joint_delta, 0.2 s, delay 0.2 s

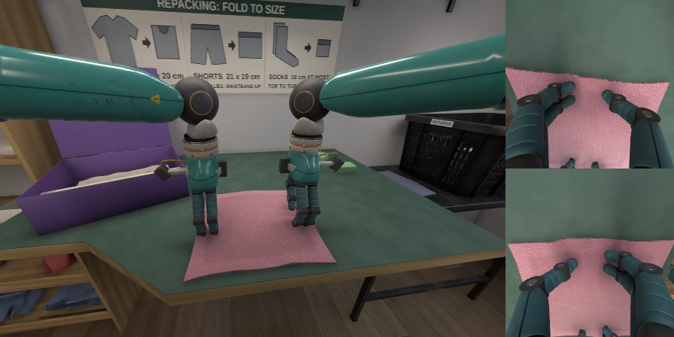R joints 78 35 -73 75 79 -80 -132, 521 -99 19, 0 1 -100, -99 -13 0, 38, tips 0 -27 146, 12 29 146, -12 27 147. L joints 75 36 -70 82 -105 83 69, 496 91 19, 0 0 -100, 99 15 0, 38, tips 0 27 146, 12 -29 146, -12 -29 146. Torso joints 480. Base. Head 0 24. Camera 199 0 269, 91 0 -41, 0 -100 0

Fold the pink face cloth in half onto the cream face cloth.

R500500499500497504501477t500507500i500494500m500494500 L500501498500495497502477t500493500i500505500m500506500 T499 B500500500
